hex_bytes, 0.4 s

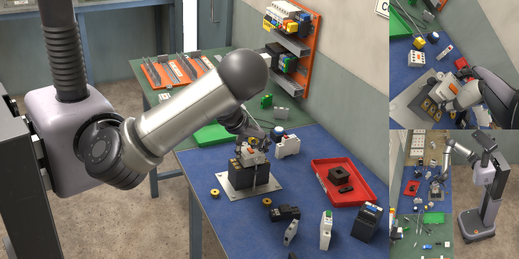R 153 687 914, 1 100 -1, 94 0 33, 56, tips 12 4 105, 19 74 106, 5 74 105, -8 36 47. Base. Camera 792, 0 55 83, 100 0 0

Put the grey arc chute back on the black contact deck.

7FB7FF8468008008007BC800800800800800800800800800800800800800800800
